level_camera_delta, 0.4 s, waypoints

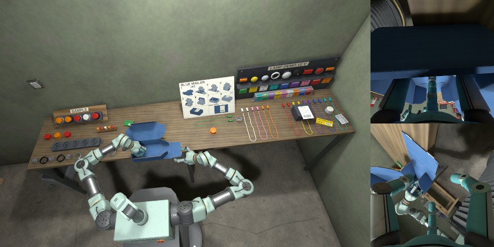R -168 1324 591, -73 59 34, -18 32 -93, 84, tips 0 -50 147, 44 25 147, -43 25 146. L -460 1369 665, 32 94 8, -53 11 84, 4, tips 0 10 146, 8 -5 146, -9 -5 147. Base. Camera 2238, -9 83 55, 99 10 0

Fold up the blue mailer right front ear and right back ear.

R493493540459505502501t500499500i501500500m500500500 L517515502500500500501t500500501i502500501m500500500 B500500500
